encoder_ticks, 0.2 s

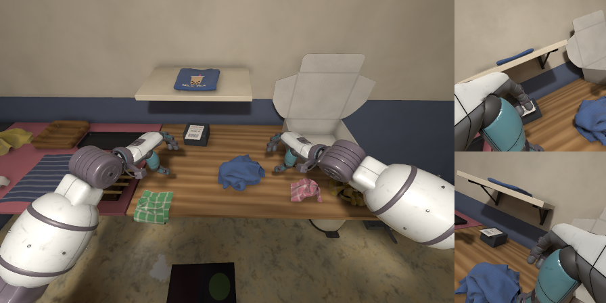R joints 46 56 -43 118 33 -42 49, 690 -173 982, 29 33 -90, 91 20 37, 59, tips 21 19 153, 30 97 155, 6 99 155. L joints 26 35 -10 124 35 -58 22, 666 199 1004, 34 -31 -89, -90 16 -41, 70, tips 21 -13 153, 30 -103 155, 6 -103 155. Torso joints 524. Base. Head 0 43. Camera 164 0 1504, 73 0 -68, 0 -100 0
2576,2683,1555,3394,2418,1572,2606,59,21,19,153,30,97,155,6,99,155,2339,2451,1937,3454,2449,1391,2299,70,21,-13,153,30,-103,155,6,-103,155,524,0,0,2048,2047,2538

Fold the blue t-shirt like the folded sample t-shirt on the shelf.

2622,2697,1515,3318,2534,1616,2517,52,21,22,153,30,93,155,6,94,155,2339,2451,1937,3454,2449,1391,2299,70,21,-12,153,30,-103,155,6,-103,155,524,0,0,2048,2046,2538
